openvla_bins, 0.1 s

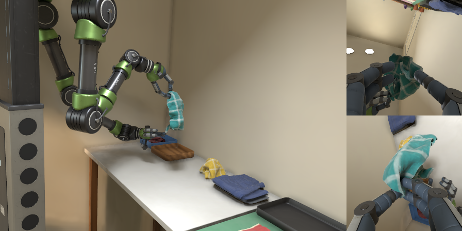R -23 -99 1427, 47 79 39, -79 58 -20, 0, tips 0 -8 146, 12 4 148, -12 4 147. L -69 88 1534, 59 -6 -81, 81 13 58, 31, tips 0 25 146, 12 -23 146, -12 -24 146. Base. Camera 1376, 6 -98 -20

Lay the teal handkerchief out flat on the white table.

130 125 128 128 128 128 0 128 128 128 128 128 128 128 128 128 130 125 126 122 125 127 64 128 128 128 128 128 128 128 128 128 128 128 128
